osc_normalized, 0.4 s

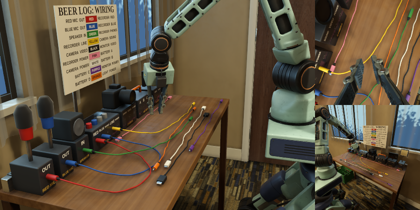R 497 42 115, 20 -29 -94, -83 -56 -1, 22. Base. Camera 87 1077 480, 35 -89 -30, -93 -35 -3

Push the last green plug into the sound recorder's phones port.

[-0.250, -0.630, -0.087, 0.005, -0.012, -0.483, 0.68, 0.000, 0.000, 0.000]
